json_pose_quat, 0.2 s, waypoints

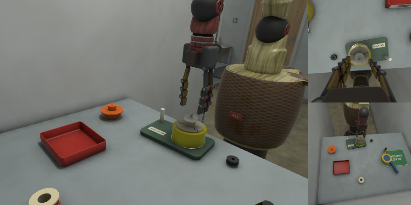R 562 14 151, 0 0 -100, 3 -100 0, 62. Base. Camera 1083 379 396, -64 -67 -37, -74 67 6
{"arm": {"position": [0.562, 0.014, 0.151], "rotation": [0.000, 1.000, 0.014, 0.001], "gripper": 0.062}, "base": [0.000, 0.000, 0.000]}

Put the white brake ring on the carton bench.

{"arm": {"position": [0.562, 0.014, 0.149], "rotation": [0.003, 1.000, 0.019, -0.003]}, "base": [0.001, 0.000, 0.000]}
